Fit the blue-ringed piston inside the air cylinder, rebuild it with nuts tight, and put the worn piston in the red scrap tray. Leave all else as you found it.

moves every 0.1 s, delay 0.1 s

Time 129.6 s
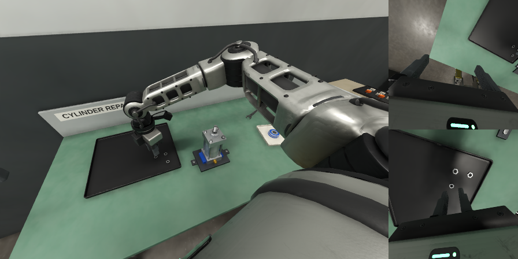C546 R461607325500600500575500434026e530528335 L399560268500600500583500555110e393488198 E467545

R538468498499538500500
R539469499500539499500
R539469499500539499500
R539469498500538500500
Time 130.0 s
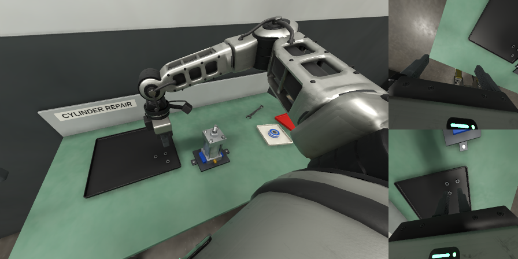C546 R477590324499600500530500405021e546518336 L399559268500600500583500555110e393488198 E467545

R539471498499538500500
R538474499499539499500e540489489
R536478499499538499500e537490487
R535481499500537499500e537497487
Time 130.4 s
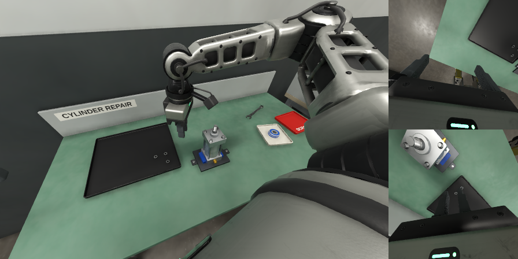C546 R493578324499600500474500403021e565513332 L399559268500600500583500555110e393488198 E467545

R540484499500535499500e541504484
R545487499500533500500e546509479
R546493498500533500500
R543500498499533500500
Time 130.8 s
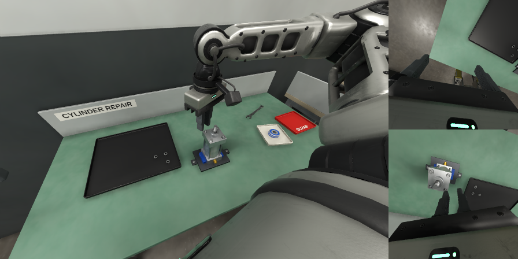C546 R511570323499600501429500430021e583514325 L399559268500600500583500555110e393488198 E467545

R533509499499526499500
R522516500500517499500
R511523500500508499500
R504527500
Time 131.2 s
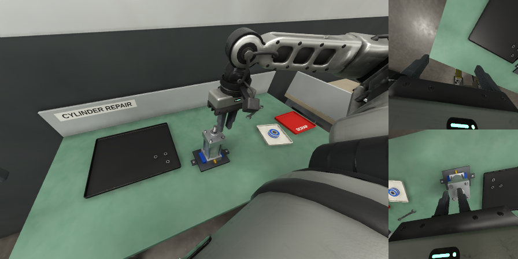C546 R525573323499600500408500462021e597522316 L399560268500600500583500555110e393488198 E467545

R501524500
R501517500
R500508500
R500503500500500500480
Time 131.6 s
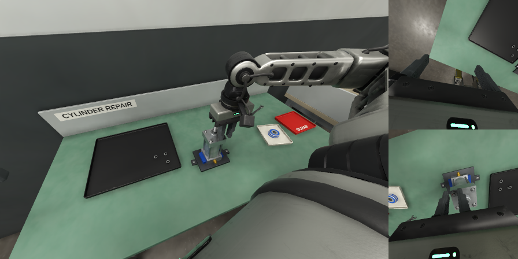C546 R526583323500600500407500464021e598525316 L399560268500600500583500555110e393488198 E467545

hold
hold
hold
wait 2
R501500501500480500500
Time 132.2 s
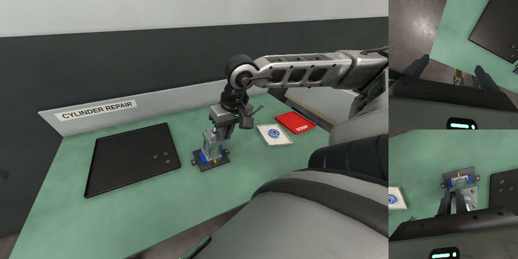C546 R526584323500600500407500464012e598525316 L399560268500600500583500555110e393488198 E467545

R502500501500460500500
R502500502500452500500
R501500502500451500500
R501500502500450500500e501498499
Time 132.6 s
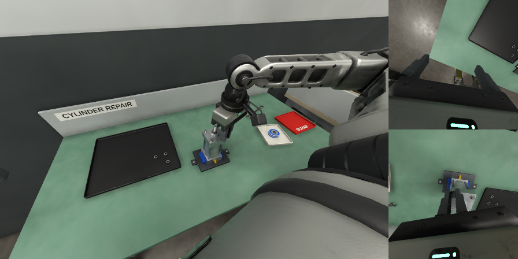C546 R527584323500600500433500426012e598526315 L399560268500600500583500555110e393488198 E467545

R501500502500450500500
R500500503500451500500
R500500503500451501500
R500500502500451501500
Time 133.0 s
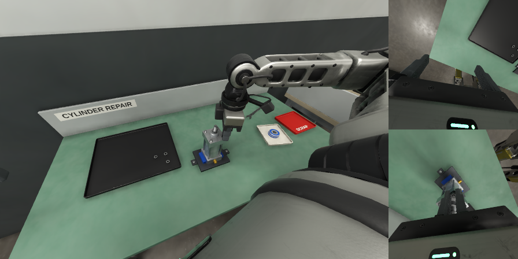C546 R527584324500600500500500400012e598526315 L399559268500600500583500555110e393488198 E467545

R499500502500454500500
R500500501501471500500
R500500501501493500510
R501500500500521500508e499497499
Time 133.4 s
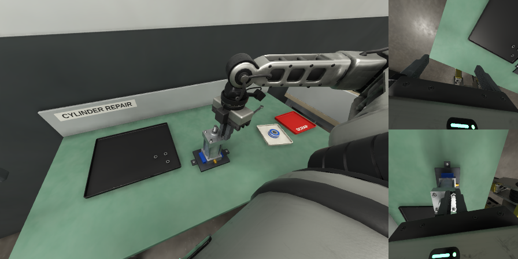C546 R527584325500600500556500417012e598526315 L399559268500600500583500555110e393488198 E467545

R501500499500544500500
R500499497500555500500
R500500497500556500500
R499500497500556500500
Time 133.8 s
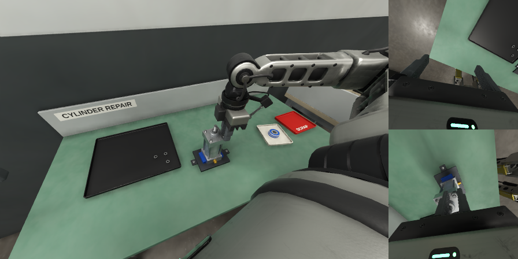C546 R527584324500600500509500400020e599526315 L399559268500600500583500555110e393488198 E467545

R499500498500557500500
R499500498500557500500e500497500
R499500498500556500500
R498500499500556500500
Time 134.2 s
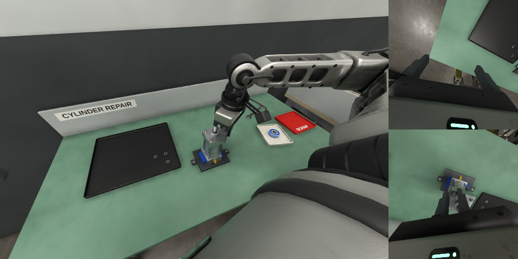C546 R527584323500600500432500427020e599526315 L399559268500600500583500555110e393488198 E467545

R498500499500553500500
R498500500500534500500
R499500500500508500480
R501500500500478500500
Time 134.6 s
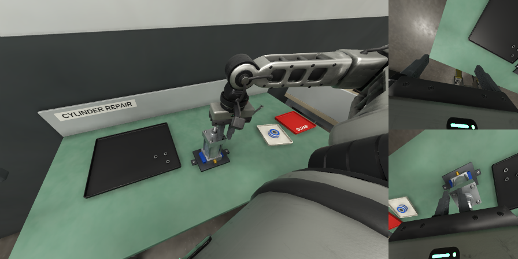C546 R526584323500600500401500488020e598525316 L399559268500600500583500555110e393488198 E467545

R502500501500456500500
R502500501500446500500e501499498
R502500502500444500500
R502500502500443500500
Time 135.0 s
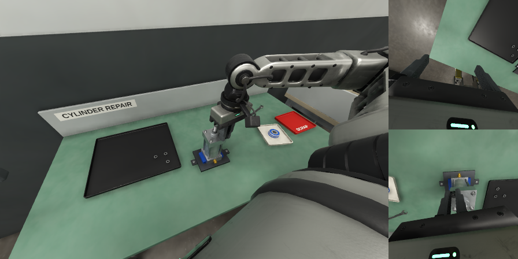C546 R526584323500600500420500440012e598525316 L399559268500600500583500555110e393488198 E467545

R502500502500443500500
R501500503500444500500
R501500503500444500500
R500500503500443500500e500497500
